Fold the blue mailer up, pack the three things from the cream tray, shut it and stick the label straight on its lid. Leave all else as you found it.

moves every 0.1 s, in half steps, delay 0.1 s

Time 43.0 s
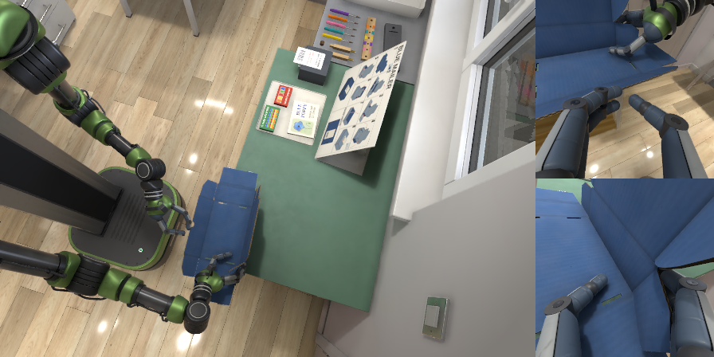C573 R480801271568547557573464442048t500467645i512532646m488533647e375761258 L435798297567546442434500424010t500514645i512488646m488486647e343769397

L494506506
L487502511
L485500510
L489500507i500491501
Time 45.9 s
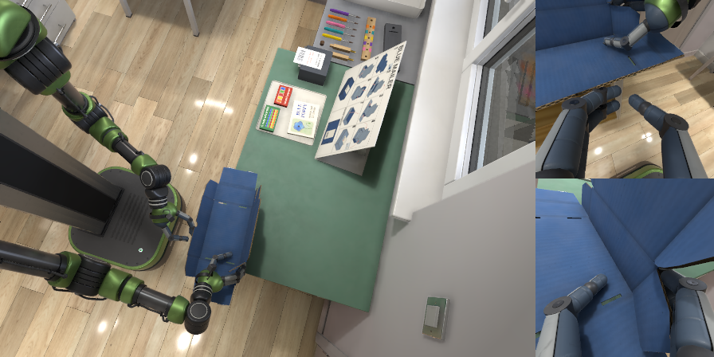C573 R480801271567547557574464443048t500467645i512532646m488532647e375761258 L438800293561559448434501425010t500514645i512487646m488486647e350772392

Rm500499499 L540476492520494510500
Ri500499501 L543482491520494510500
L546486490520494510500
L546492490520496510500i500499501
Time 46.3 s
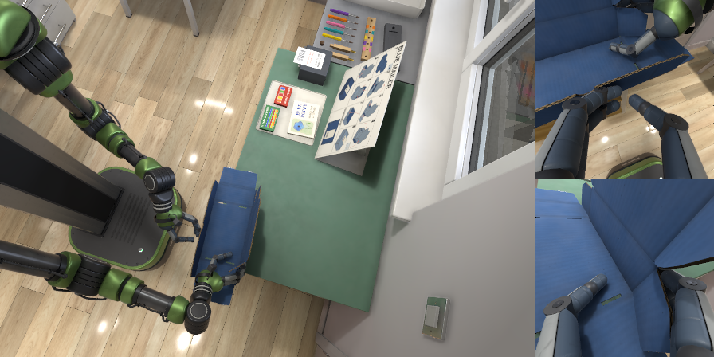C573 R480801271567547557574464443048t500467645i512532647m488531646e375761258 L444797291559568457437506423010t500514645i512488646m488486647e359773384

Rm500501500 L546496490520496510500
Ri500500499 L544504489520496510500
L541508490520496510500i500497501
L538512491518496509500i500496502
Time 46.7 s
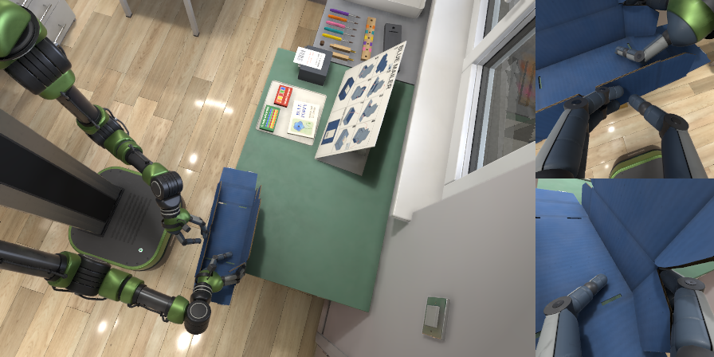C573 R480801271567547557574464443048t500467645i512532647m488532646e375761258 L451797290556575466438511422009t500514645i512490646m488486647e367773377

Rm500500501 L535512493516496508500i500495502
L526512495i500494502
Rm500500501 L518510497508498502500i500493503
L508508498i500493503
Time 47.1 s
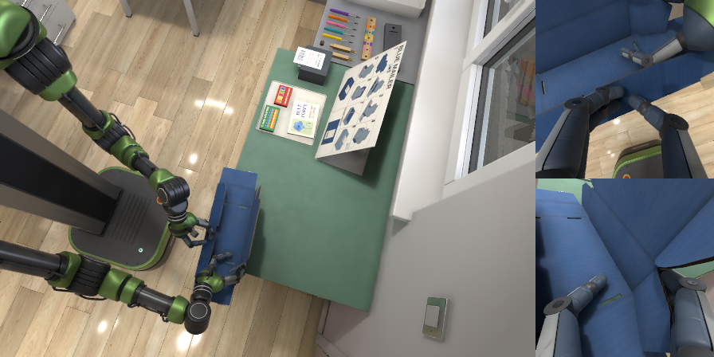C573 R480801271567547557574464443048t500467645i512532647m488533647e375761258 L455798289555579472439515422008t500514645i512490646m488488646e371773373

L500504500498500499500i500492503
L489498503492502498500
Rm500499500 L477496507485504493500i500491503
L463494510479506492500
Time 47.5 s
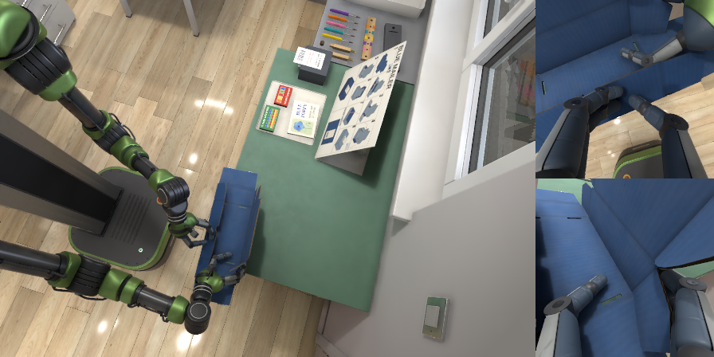C573 R480801271567547557574464443048t500467645i512532646m488533647e375761258 L453797289556577470439514422010t500514645i512487647m488487646e370773374

L455498512476506490500
L448504513472506488500
Rm500499499 L442512514472506488500
L440520517472506488500i500498500
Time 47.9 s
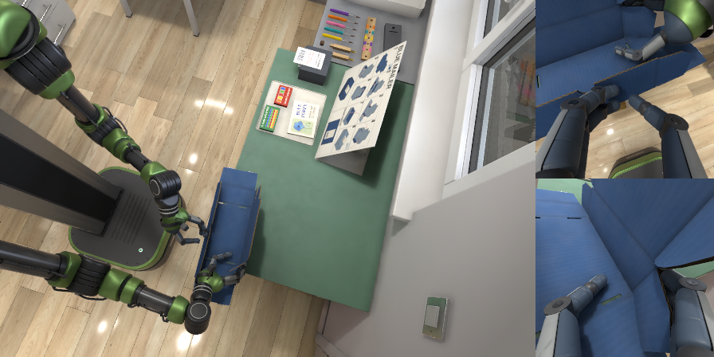C573 R480801271567547557574464443048t500467645i512532646m488532647e375761258 L446797291559569458437507423012t500514645i512483648m488487646e360773383

L444526522474506489500i500499500
Rm500499500 L451524526480506490500i500501499
L462520528485504493500i500504499
L475512522i500504499
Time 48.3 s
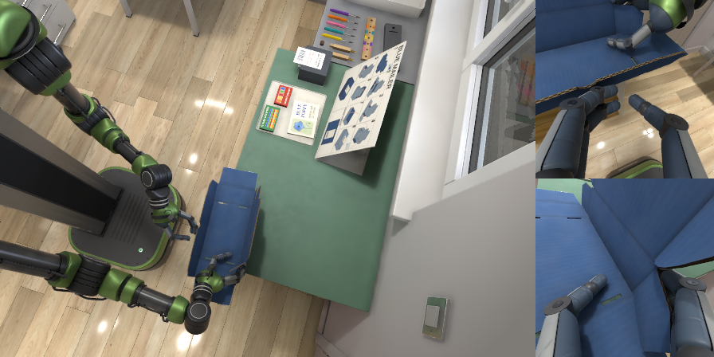C573 R480801271567547557574464443048t500467645i512532646m488532646e375761258 L437800294561560449435502424012t500514645i512483648m488487647e350772392

Li500504499
L496504507498500499500
hold
Rm500500501
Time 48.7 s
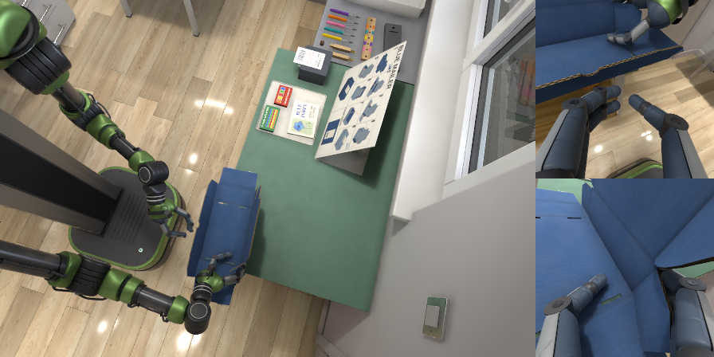C573 R480801271567547557574464443048t500467645i512532646m488531646e375761258 L436801296562559447435501424010t500514645i512487647m488487647e347771394

hold
hold
L505498510498498511500
Rm500500499 L511496528494494522500
L521490555487488544500
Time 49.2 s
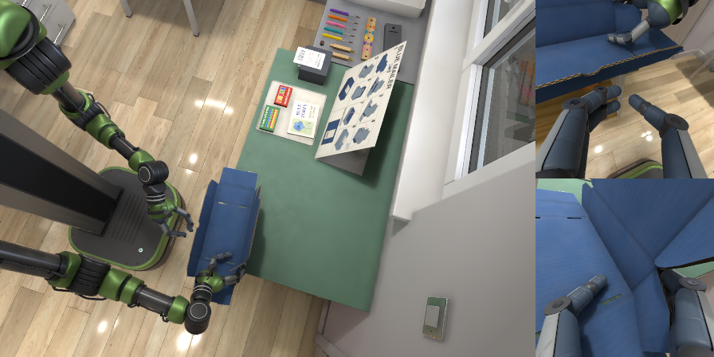C573 R480801271567547557574464443048t500467645i512532646m488532647e375761258 L436800297561560447435499424010t500514645i512487647m488487647e347771393

L528488580482480564500
Ri500499501 L534486598479476581500
L538484610475474590500
L537484616475472595500
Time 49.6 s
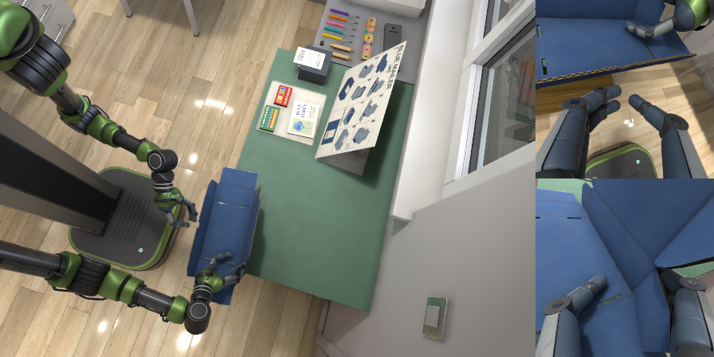C573 R480801271567547557574464443048t500467645i512532647m488532646e375761258 L439799309544572446448472420010t500514645i512487647m488487647e347772387

Ri500500499 L538488619474472597500
Ri500500499 L536502618474472597500
Rt500474500 L534516614475472595500
L532528601476474589500
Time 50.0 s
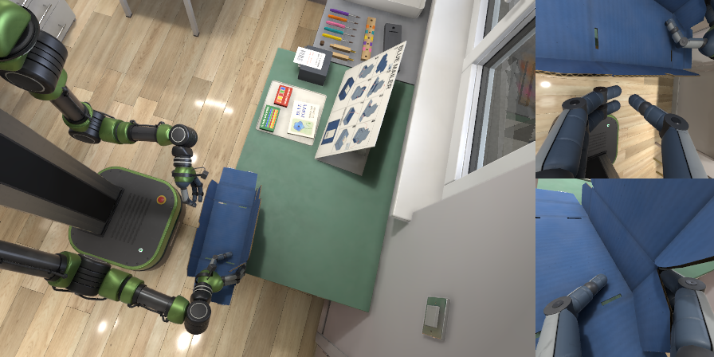C573 R480801271567547557574464443048t500467645i512532647m488532646e375761258 L443797325517579440477444420010t500514645i512487647m488487647e353773381

L535530585481478577500
Rm500500501 L544520559486484557500
L555502536493490535500
L564484511
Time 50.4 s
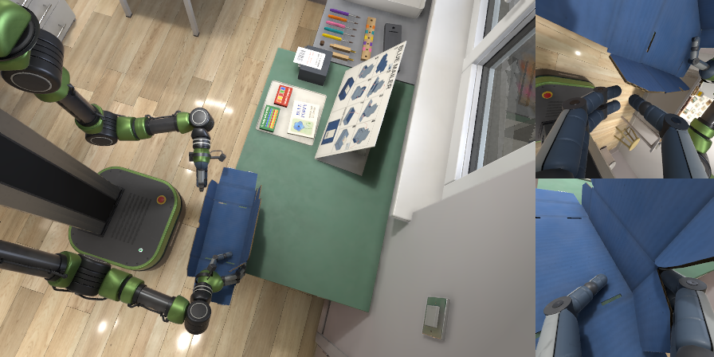C573 R480801271567547557574464443048t500467645i512532647m488533647e375761258 L449801339490572431516433428010t500514645i512487647m488487647e368773381

Rm500499500 L566474491499498509500
L562470472
L554470458
Rm500499500 L542474443
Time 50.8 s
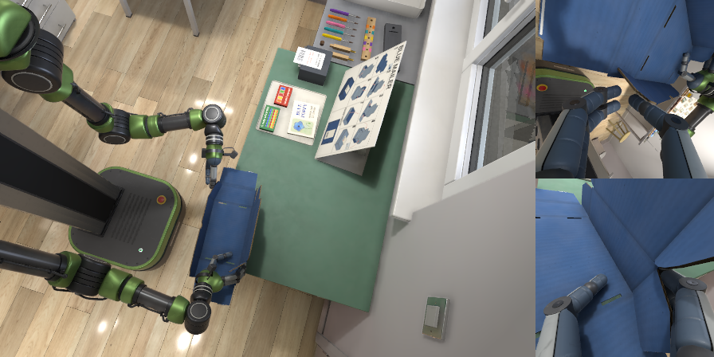C573 R480801271567547557574464443048t500467645i512532647m488533647e375761258 L458797338487570430521433429010t500514645i512487647m488487647e378772381

Ri500499500 L531478434
L519480430
Rm500498499 L512484430
L507486439t500503501
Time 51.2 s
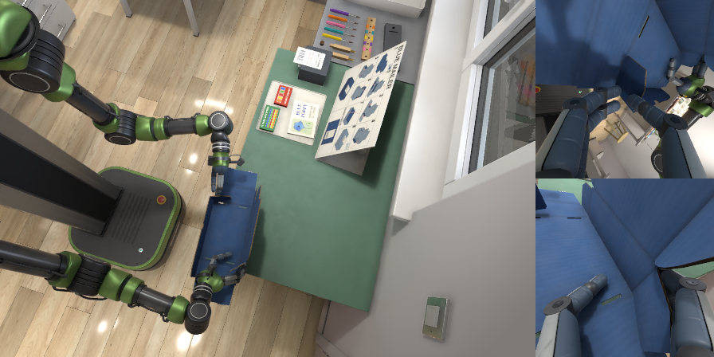C573 R480801271567547557574464443048t500467645i512532647m488532647e375761258 L463793329487571431521434428008t500512645i512487647m488487647e381772380

L503492453
L501498479t500503501
L500504507
Rm500501500 L500510535t500501500
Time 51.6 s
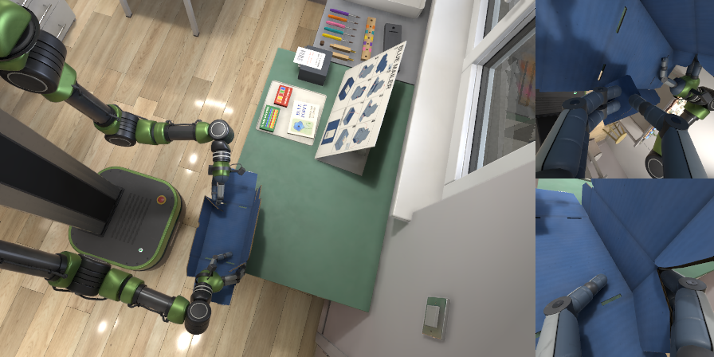C573 R480801271567547557574464443047t500467645i512532647m488531646e375761258 L463792322487571430521433428011t500515646i512487647m488487647e382772379

L497514555t500499500
Rm500501501 L494516567
L491514565499498497500
Rt500474501 L500502549497492493500t500499500
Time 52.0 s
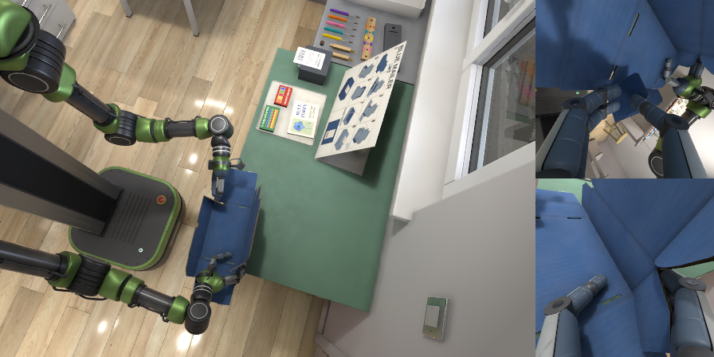C573 R480801271567547557574464443048t500467645i512532647m488532646e375761258 L463793329487570430521433429011t500515646i512487647m488487647e381772380

L514486527493482489500
L537460497488472481500
L557440472482462475500
L575424454479454469500
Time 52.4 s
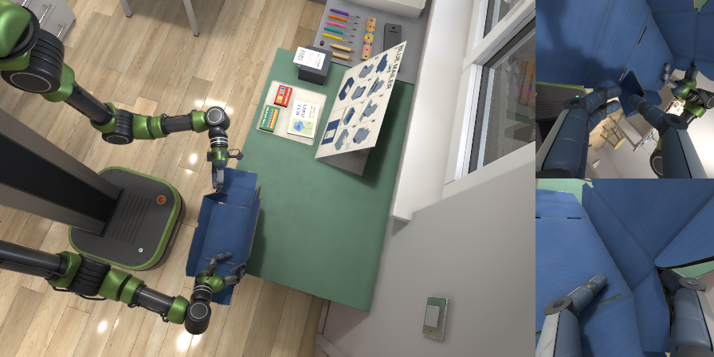C573 R480801271567547557574464443048t500467646i512532647m488532647e375761258 L464792335496569427523430432010t500514646i512487647m488487647e377772381

Rt500474500 L582420449478452468500t500501500
L590426456479452469500
L595438467480458471500
L598458478485466479500
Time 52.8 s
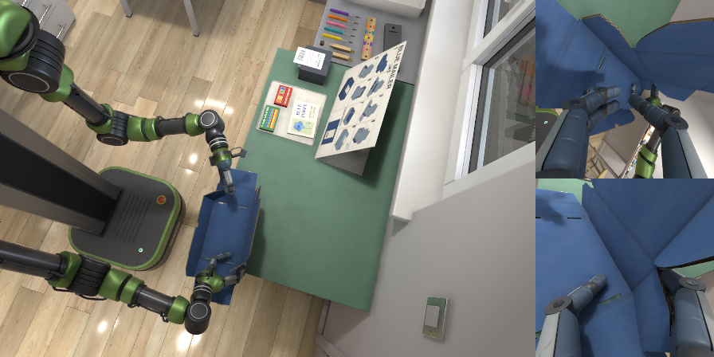C573 R480801271567547557574464443048t500467646i512532647m488532647e375761258 L479778327528557423525418448010t500514646i512487647m488487647e374773380

Rm500499499 L596476484489478487500
L589492484494486491500
L575504485
L555508491
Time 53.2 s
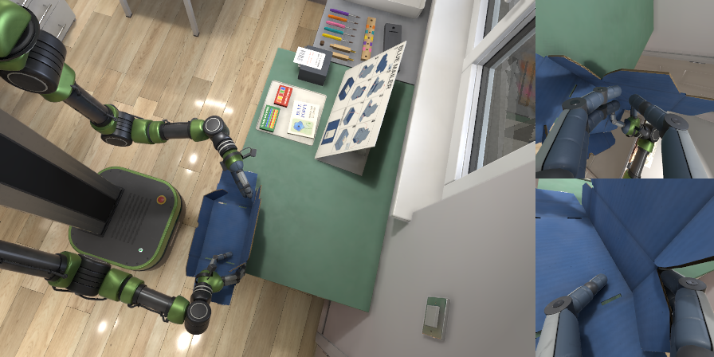C573 R480801271567547557574464443048t500467646i512532647m488531646e375761258 L493774324542550424524413456011t500514646i512487647m488487647e382772379

L537508501
L520508524
L511512544
Rt500475500i500496499m500500501 L504512551
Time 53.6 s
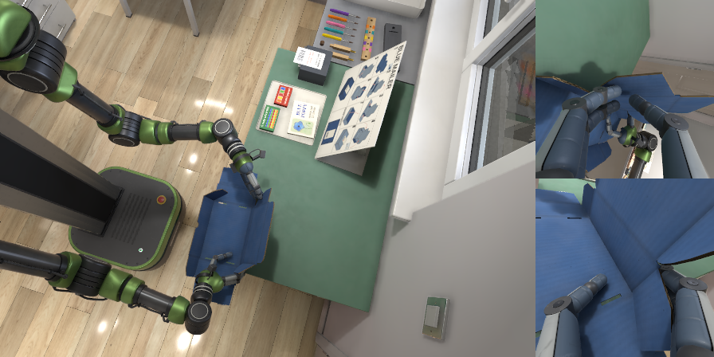C573 R480801271567548557574465443049t500467646i512534647m488532646e376761258 L499775324543549424524413457010t500514646i512487646m488487647e385771379

L502510546
Ri500496499 L500508531
Ri500496499
L501502505
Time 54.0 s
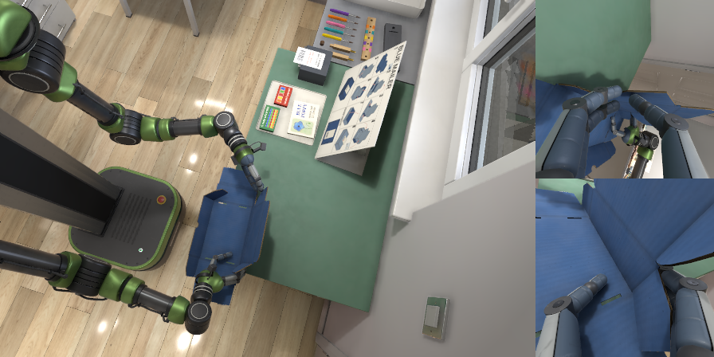C573 R480801271567548557574465443049t500467646i512533647m488532647e376761258 L499776331543549424524413457010t500514646i512487646m488487647e385771380

Ri500496499 L502502501
hold
Lt500499500
L504502500
L513510506
Ri500495500 L528520512
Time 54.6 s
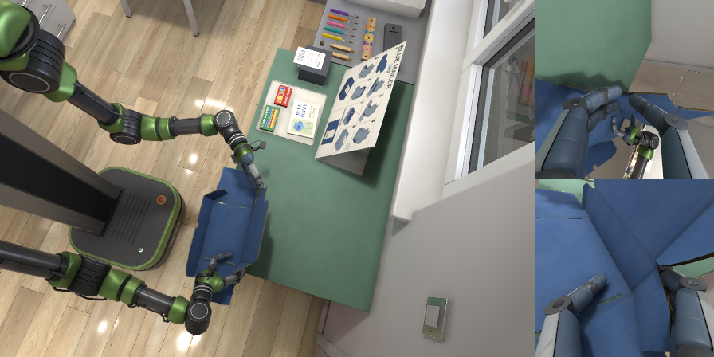C573 R480801271567547557574465443049t500467646i512533646m488532647e375761258 L499777332543549424524413457009t500514646i512487646m488487647e386771380

Rm500499499 L550538526
L569554533t500501500
Ri500496499 L574570533
L566580522
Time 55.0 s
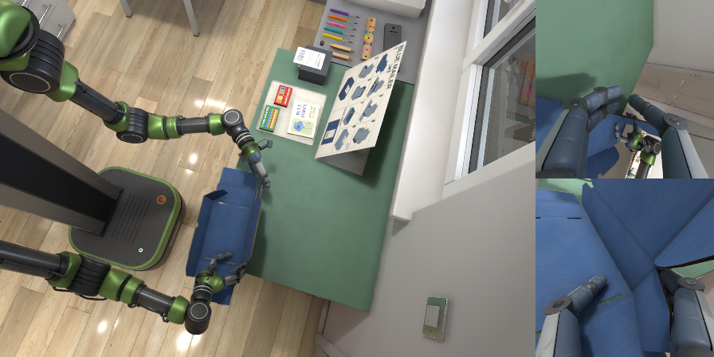C573 R480801271567547557574465443047t500467646i512531647m488531646e375761258 L508783336543549424524413457010t500514646i512487646m488487647e394768382

L540576492502500501500
L512566461
Rt500476499 L482542445
Ri500498500m500500501 L460522447
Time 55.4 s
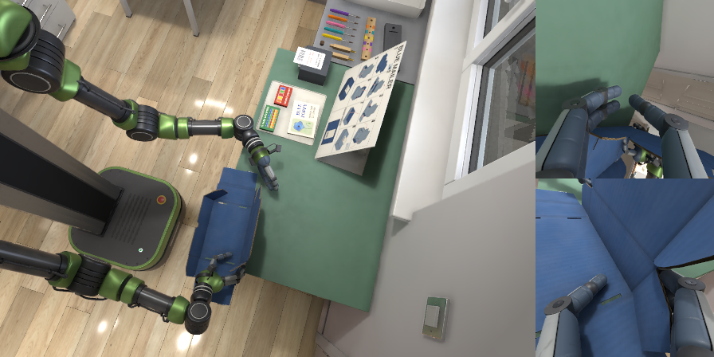C573 R480801271567547557574465443047t500467646i512531646m488531646e375761258 L513793334542549424524413457010t500514646i512487646m488487647e400766382

Ri500499500m500501501 L437504469
Rt500476500 L420496489
L412494498
Rt500476501 L410496497
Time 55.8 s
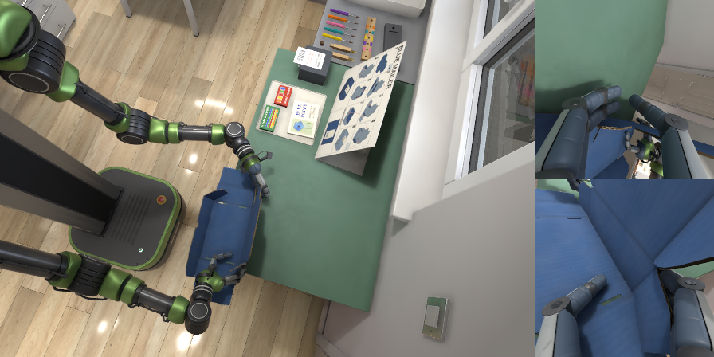C573 R480801271567547557574464442048t500466645i512530646m488533647e375761258 L501794330543550425524413456010t500514646i512487646m488487647e388770380

Ri500500499m500499500 L419502486
Ri500501500 L431506475
L446510465
L458512461
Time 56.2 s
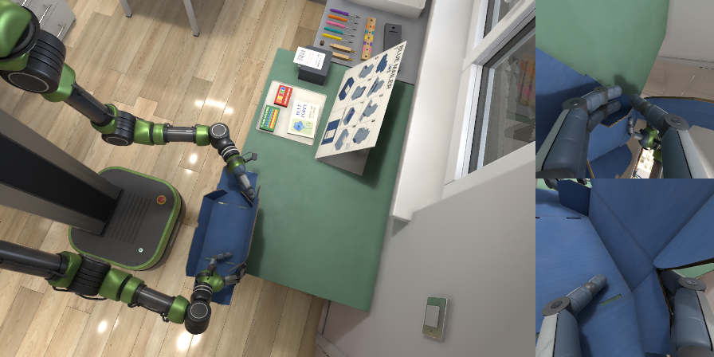C573 R480801271567547557574464442048t500467645i512531646m488533647e375761258 L490794327543550425524413456010t500514646i512487646m488487646e376773380

Rt500476502m500499500 L472512457
L483512455
Ri500501500 L496508453
Rm500499499 L503504453
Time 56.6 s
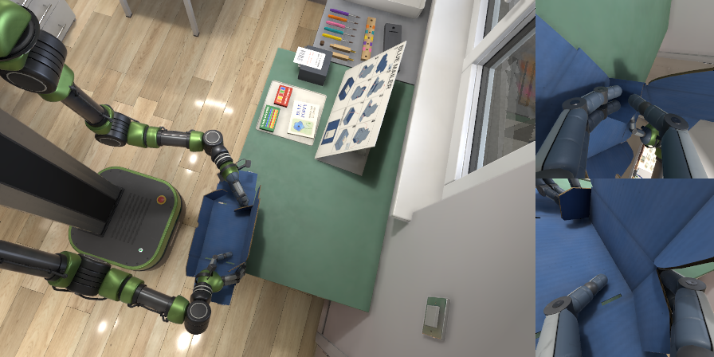C573 R480801271567547557574464443048t500467646i512532646m488532647e375761258 L486796320543550425524413456009t500514645i512487646m488487647e373773379

L509500459
L511498467
L509500482
L505502496
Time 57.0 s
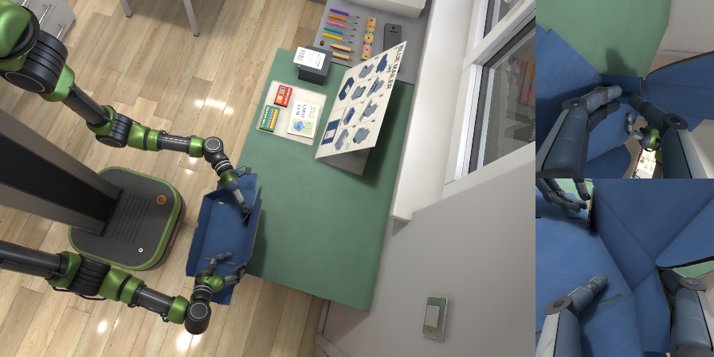C573 R480801271567547557574464443048t500467646i512533646m488532646e375761258 L487796315543550424524413456009t500513645i512487646m488487647e375773378

Ri500499500 L499504513t500502501
L495504527
L495504539
Rm500500501 L498500546
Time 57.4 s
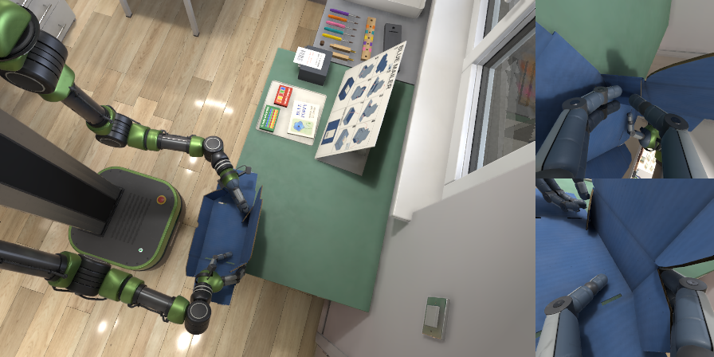C573 R480801271567547557574464443048t500467646i512533647m488532646e375761258 L486796317543550424524413456010t500514646i512487646m488487647e374773378

L506496548
L514494551504500498500
Rt500475500 L515492556515500490500
Ri500499500 L511492563531500484500t500499499
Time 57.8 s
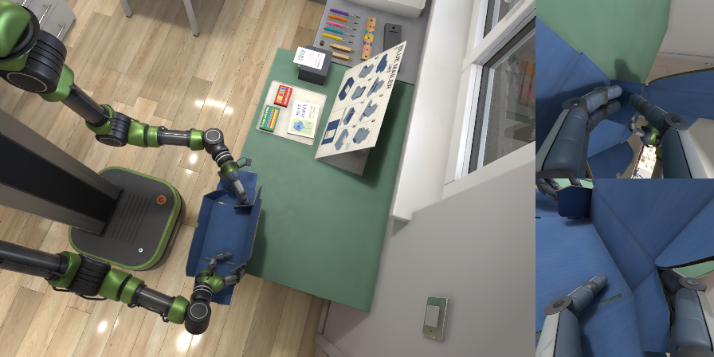C573 R480801271567547557574464443048t500467646i512532647m488532647e375761258 L487795326543551425523414455011t500515646i512487646m488487647e374773380

L497494573550500472500
L483496581568500462500t500503500i500496500m500496500
Ri500499500 L467500581581500456500t500512500i500487500m500487500
L451502576587500450500t500518500i500482500m500482500
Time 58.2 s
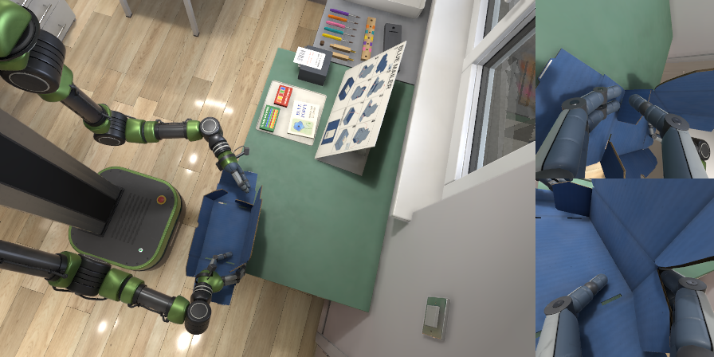C573 R480801271567547557574464443048t500467646i512532647m488532647e375761258 L486794338554562443509429430017t500518646i512484646m488484647e369773380

L435504564590500449500
L421508553590500449500
L411510542590500449500t500503500m500497500
L405514533590500449500
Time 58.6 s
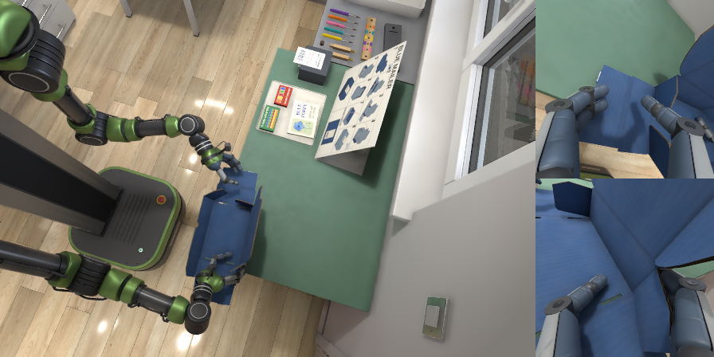C573 R480801271567547557574464443048t500467646i512532647m488532647e375761258 L475795348572565475494469405046t500532645i512469647m488469647e351772380

L401518524590500449500
Rt500474500i500498500m500499499 L404522516588500451500
L413532508578500456500
L428544499564502464500
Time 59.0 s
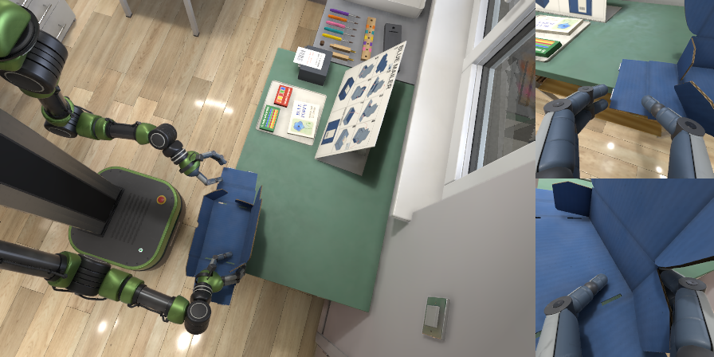C573 R480801271567547557574464443048t500467646i512532647m488532647e375761258 L462798352586552500493512401046t500532645i512469647m488469647e334768385

Ri500499500 L453560488543502475500
L476576478525502485500
L493588473
Rm500501501 L506590471
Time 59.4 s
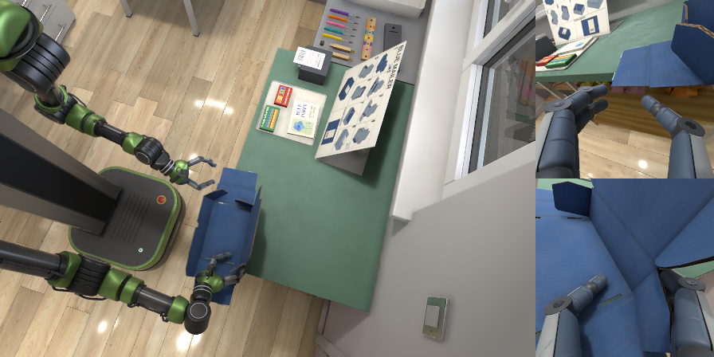C573 R480801271567547557574464443047t500467646i512532647m488531646e375761258 L454808350592537511496537407046t500532645i512469647m488469647e328765398

L519578472
L533558476
L547534480
L554516484
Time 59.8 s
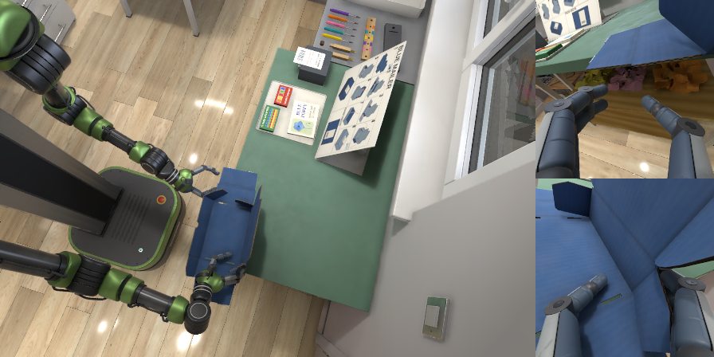C573 R480801271567547557574464443048t500467646i512532647m488533647e375761258 L458818346592537511496537407046t500532645i512469647m488469647e335768396

L549504488
L537502492
L522500495
Rm500499500 L511502497
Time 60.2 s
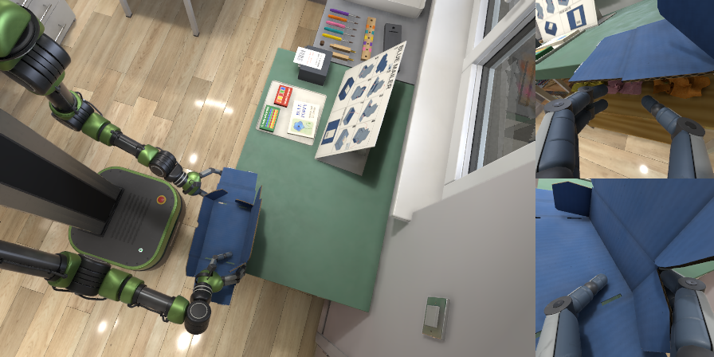C573 R480801271567547557574464443048t500467646i512532647m488533647e375761258 L464819344592537511496537407046t500532645i512469647m488469647e339769393

Ri500499499
hold
Rm500499499
hold
L503498499
L501488498503504502500
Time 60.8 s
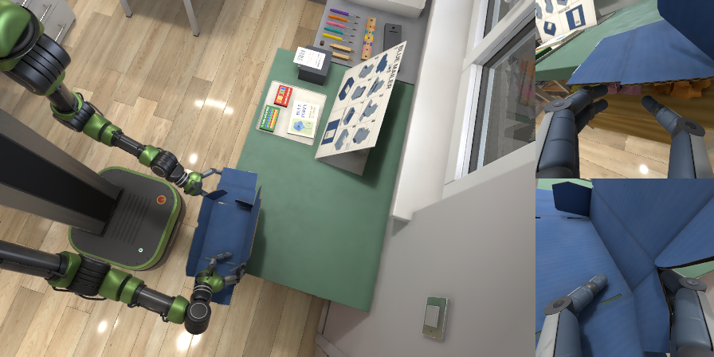C573 R480801271567547557574464443047t500467646i512532646m488532646e375761258 L465819344592537511496537407046t500532645i512469647m488469647e340770392

L498472499507510504500
L495452497513518506500
L491436495518528509500
L488432493524534510500
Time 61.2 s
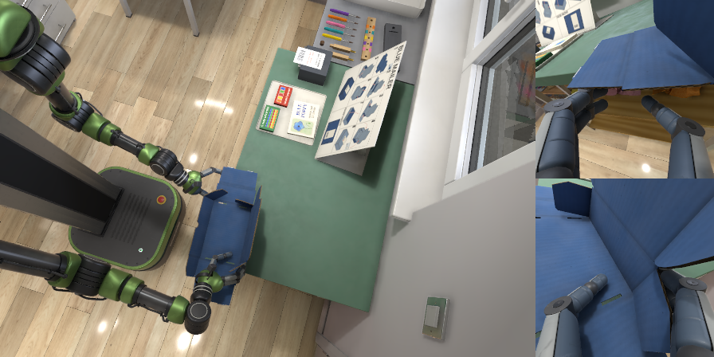C573 R480801271567547557574464443047t500467646i512532646m488532646e375761258 L464814344592539507490541409046t500532645i512469647m488469647e338769392

Rm500500501 L487436490530540512500
Ri500500501 L485444486535544512500i500501500
L484450483538548511500
L485456479537550513500
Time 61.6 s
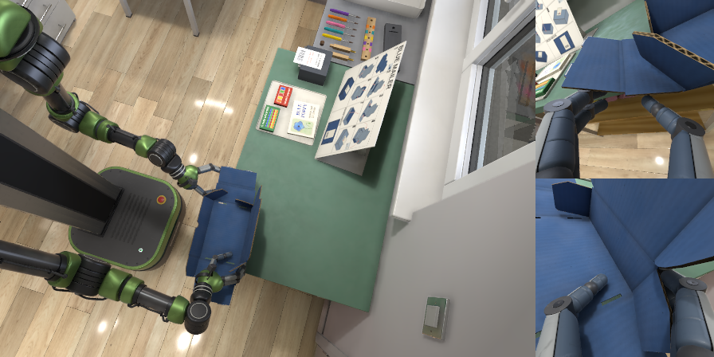C573 R480801271567547557574464443048t500467646i512532647m488532647e375761258 L461804342590544494469553421046t500532645i512469647m488469647e337769390

Rt500473499 L486460477535552516500
L485462475532552520500
L487464471531552521500
L488468469528548519500
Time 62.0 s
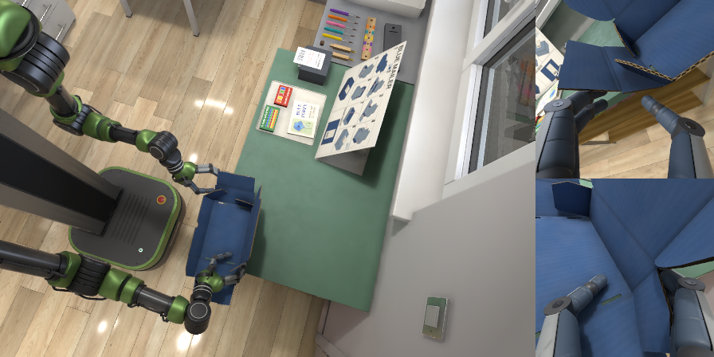C573 R480801271567547557574464443048t500467645i512532647m488532647e375761258 L459799339584552481448562441046t500532645i512469647m488469647e341770388

Rt500474500 L492472467526542516500
L493478465523536512500
L495480462521530508500
L500484458520520505500i500502500
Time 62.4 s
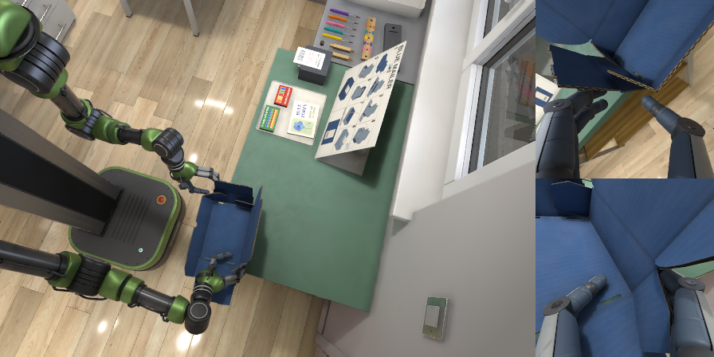C573 R480801271567547557574464443048t500466645i512532647m488532647e375761258 L457794334573562470431563464046t500532645i512468647m488469647e351772385

L504486455520512503500
Rt500474501 L511490455522502499500i500502500
L515492453523496493500
Rt500474501i500500499m500499499 L521496459527494491500t500503501
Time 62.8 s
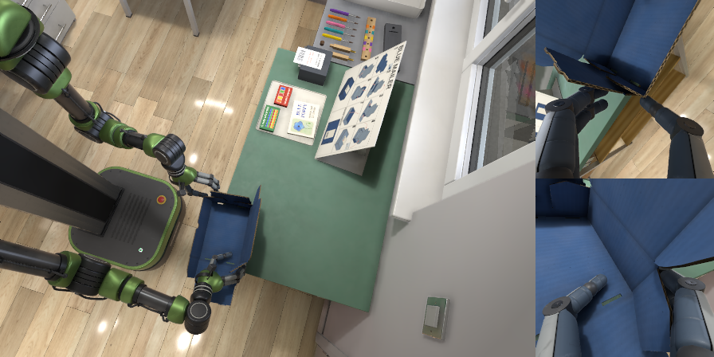C573 R480801271567548557574464443048t500467645i512532647m488532647e375761258 L456791328569567473428566478044t500531645i512470647m488469647e360773382

L520500468528498489500i500499500
L522500476531508488500
L519502484535518489500
L520504491540528489500t500497500
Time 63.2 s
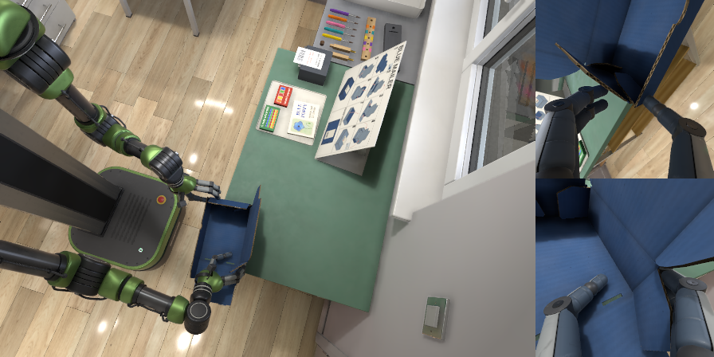C573 R480801271567548557574464443048t500467645i512533647m488531646e375761258 L458791325572567483431571487048t500535646i512469646m488469647e363773380

L515506498544536489500i500503500m500503500
Ri500498500m500501501 L515504507546546486500t500493499i500506499m500505499
L512504514547556484500
L509502520547566484500
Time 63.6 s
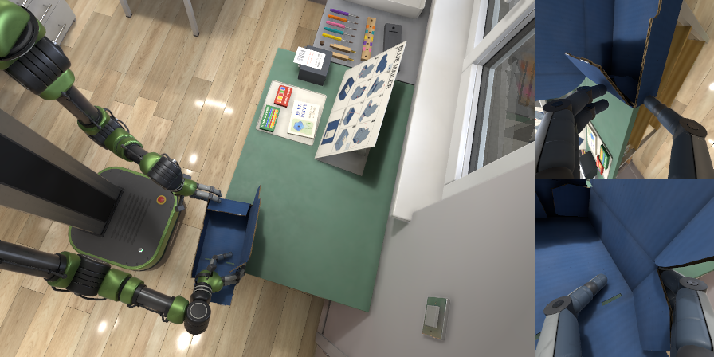C573 R480801271567547557574464443048t500467646i512532647m488532646e375761258 L459790324573566484437575519048t500535646i512467647m488472646e366773378

L508500521546572486500m500501500
L508498517547576491500t500495499
L511496513550578495500t500502501i500502500m500495501
Rm500499500 L515494509551580501500t500503501
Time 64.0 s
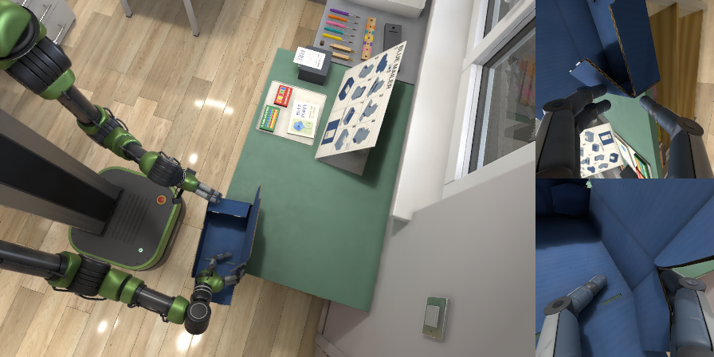C573 R480801271567547557574464443049t500467646i512532647m488533647e375761258 L460789327570566472456570557041t500529645i512468647m488474646e365773379

L521496504553578504500i500502500
L528498496553576509500
L532502486553574513500i500503500
L530506478548568513500i500504500
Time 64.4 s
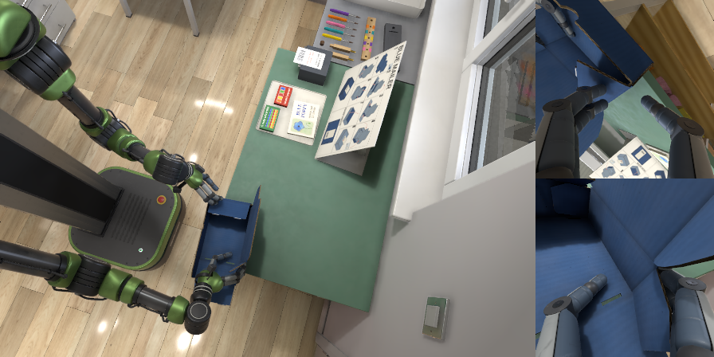C573 R480801271567547557574464443048t500467646i512532647m488532647e375761258 L462788327558574466482553583046t500532646i512467647m488469647e369773376

Rt500475500m500499499 L529510471542560512500i500503500
L524518468534550509500
Ri500501500 L520522468526540507500t500495500i500504501m500504500
L516528474522528506500t500496499i500502500m500503499
